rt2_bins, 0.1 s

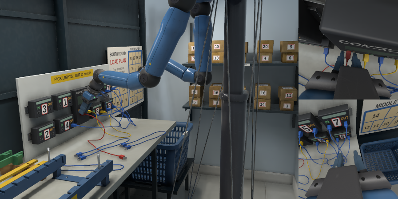R 504 -303 248, 71 0 -71, -1 -100 0, 34. L 661 71 147, 51 0 -86, -1 -100 0, 26. Base. Camera -189 1410 495, 33 -93 -19, -94 -33 -3

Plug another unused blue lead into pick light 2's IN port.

0 128 128 128 128 128 128 163 127 128 129 128 128 128 163 128 128 128
